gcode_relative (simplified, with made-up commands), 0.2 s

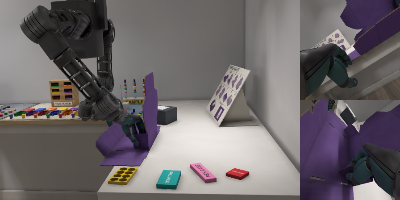R 327 -408 32, 33 4 -94, 37 92 16, 0, tips 12 34 122, 21 46 124, 4 46 123, -12 46 121. L 196 -79 -8, 56 -2 -83, -83 2 -56, 43, tips 15 -18 124, 21 -75 125, 4 -76 125, -13 -77 122. Base. Camera 565 -1689 422, -14 98 -17, 99 13 -5

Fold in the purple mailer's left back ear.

T1 G91 G1 X0.2 Y-0.1 Z-5.4
T2 G91 G1 X1.6 Y-1.0 Z24.1 A-0.3 B0.5 C0.0 S43.0
